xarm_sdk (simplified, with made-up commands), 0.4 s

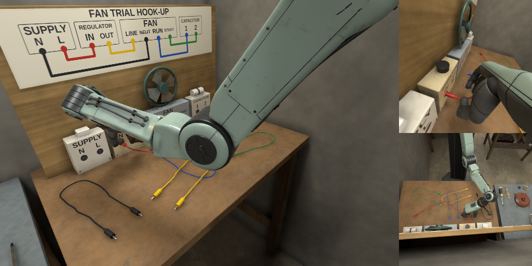R 675 190 81, 37 5 -93, 14 -99 0, 14, tips 22 33 128, 23 80 130, 8 53 89, -13 48 80. Base. Camera -18 317 465, 75 -46 -48, -54 -84 -4
arm.set_servo_cartesian([675.4, 189.6, 80.6, -180.0, -21.7, 8.0])
arm.set_gripper_position(105)
arm.move_thumb(22.4, 33.0, 128.5)
arm.move_index(23.3, 80.0, 130.3)
arm.move_middle(7.9, 52.9, 89.4)
arm.move_ring(-13.3, 48.2, 79.7)
base.move(0.0, 0.0, 0.0)

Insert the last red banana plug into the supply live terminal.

arm.set_servo_cartesian([663.2, 133.4, 101.7, -180.0, -22.2, 3.1])
arm.set_gripper_position(128)
arm.move_thumb(22.4, 31.3, 128.5)
arm.move_index(23.3, 81.5, 130.3)
arm.move_middle(7.9, 52.9, 89.5)
arm.move_ring(-13.4, 48.2, 79.8)
